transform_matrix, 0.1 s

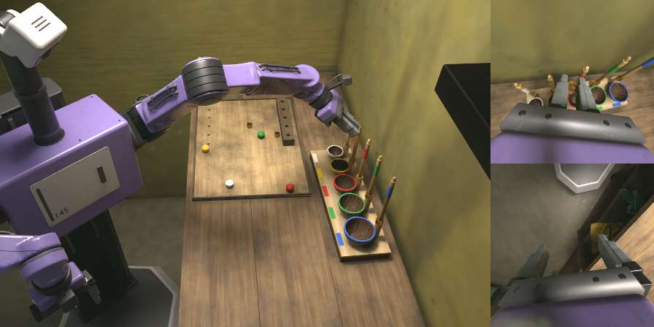R 355 -161 182, 0 0 -100, 0 100 0, 94. L 436 693 246, 64 42 -65, 55 -84 0, 20. Base. Camera 930 -194 1058, -52 49 -70, 68 73 0
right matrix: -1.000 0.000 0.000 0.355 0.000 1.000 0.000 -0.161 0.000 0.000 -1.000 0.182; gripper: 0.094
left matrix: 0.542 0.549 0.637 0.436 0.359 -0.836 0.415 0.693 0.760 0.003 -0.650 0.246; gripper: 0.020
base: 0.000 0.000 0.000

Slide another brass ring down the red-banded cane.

left matrix: 0.543 0.534 0.648 0.483 0.344 -0.845 0.408 0.694 0.766 0.001 -0.643 0.275; gripper: 0.000
